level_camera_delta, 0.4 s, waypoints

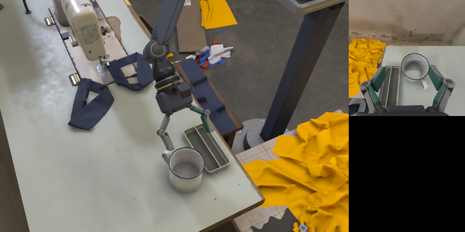R 50 691 460, 38 62 -69, -87 0 -48, 96. Camera 812, 1 79 61, 100 -1 0

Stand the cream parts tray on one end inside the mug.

R505501517517452514494
